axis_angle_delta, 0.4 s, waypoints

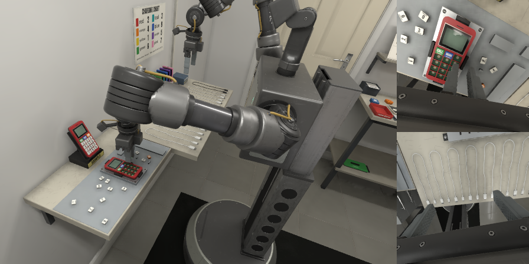R 421 -178 277, 0 0 -100, 0 -100 0, 110. L 516 233 49, 0 0 -100, 10 -100 0, 17. Base. Camera 208 790 645, 10 -80 -59, -97 -22 14

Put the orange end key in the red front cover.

right position: 0.0 0.0 0.0
left position: -4.2 -5.9 -0.8; rotation: 0.00 0.00 1.00 37.2
base: 0.0 0.0 0.0
